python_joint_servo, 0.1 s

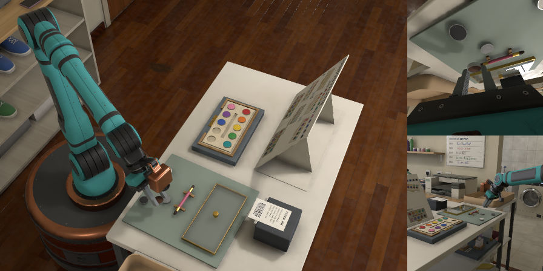R joints 2 -19 122 11 44 -20, 577 10 71, 54 11 -83, -21 98 -1, 28. Camera 1304 -408 1328, -51 42 -76, 63 78 0
arm.servo_j([0.037, -0.331, 2.129, 0.184, 0.776, -0.341])
arm.gripper.move(0.028)

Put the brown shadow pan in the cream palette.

arm.servo_j([-0.089, -0.356, 2.122, 0.174, 0.835, -0.334])
arm.gripper.move(0.021)
